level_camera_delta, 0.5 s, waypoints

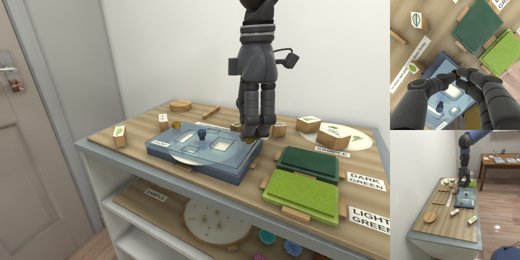R 111 191 393, 0 100 0, 7 0 -100, 0, tips 0 -10 174, 15 12 176, -15 12 177. Camera 276, -2 43 90, 100 5 0

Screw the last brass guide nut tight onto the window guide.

R500501500500500500529t500482503i500513502m500513502
